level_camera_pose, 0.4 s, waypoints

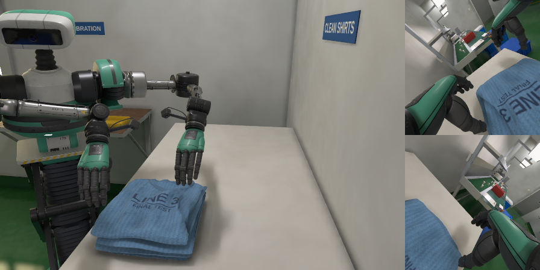R -263 417 731, 3 99 -11, 15 -11 -98, 82, tips 15 -3 124, 21 92 125, 4 96 125, -12 96 122, -28 98 106. L -53 405 818, -4 99 -14, 18 15 97, 83, tips 15 3 124, 21 -95 126, 4 -96 125, -13 -97 122, -28 -98 106. Base. Camera 589, 0 32 95, 100 0 0
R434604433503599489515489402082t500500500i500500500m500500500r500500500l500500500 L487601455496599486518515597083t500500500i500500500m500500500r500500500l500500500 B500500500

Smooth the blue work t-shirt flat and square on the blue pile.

R433606433505600493510493401046t500521500i500483500m500480500r500481500l501484503 L485602448494599492519509598049t500482500i500518500m500520501r500518500l501512504
